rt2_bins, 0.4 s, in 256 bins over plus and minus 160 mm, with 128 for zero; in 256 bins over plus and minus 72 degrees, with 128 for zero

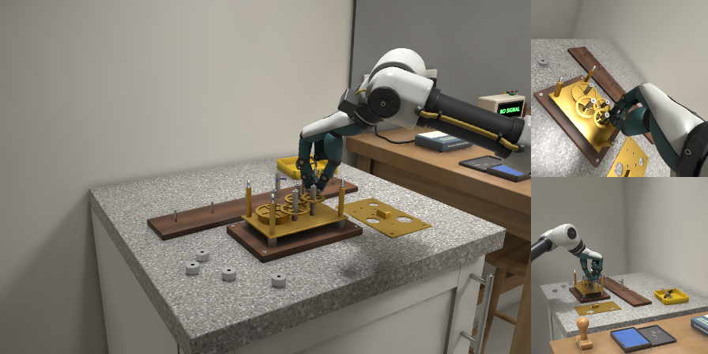R 489 -412 957, 9 -2 -100, 98 -19 9, 2, tips 15 38 124, 25 57 126, 7 54 125, -10 42 58, -22 41 53. Base. Camera 200 306 1227, 45 -83 -32, -88 -48 0

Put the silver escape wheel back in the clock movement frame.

0 128 128 128 128 128 128 212 128 125 128 127 131 127 128 133 128 128 128 133 128 127 132 128 128 128
